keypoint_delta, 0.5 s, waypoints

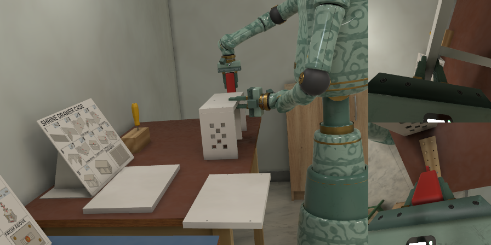R 201 298 2168, 0 100 1, -98 0 22, 42. L 161 306 1734, -90 0 44, 0 100 2, 17. Base. Camera 1297, -2 21 98, 99 11 0

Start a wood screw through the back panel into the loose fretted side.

R500475501491500501510500496 L500491499499477500500511500 B500500499
